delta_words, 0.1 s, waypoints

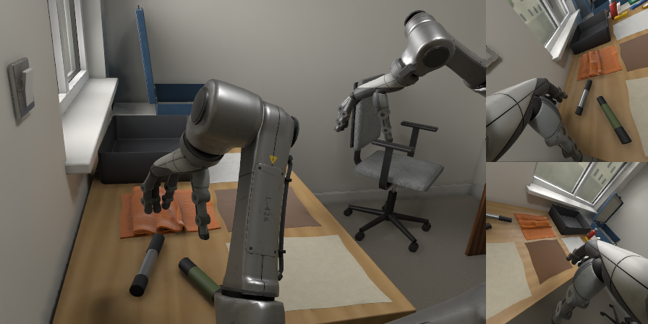R 298 260 906, 0 100 0, -73 0 68, 104, tips 9 -10 133, 25 112 135, 7 113 135, -11 113 131. L -86 335 596, 0 100 0, 73 0 -68, 104, tips 9 10 133, 25 -112 135, 6 -113 135, -11 -113 131. Base. Camera 551, 2 36 93, 100 -5 0

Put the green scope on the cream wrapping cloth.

R away 1 tipaway 0 L right 0 tipaway 0 B496468528
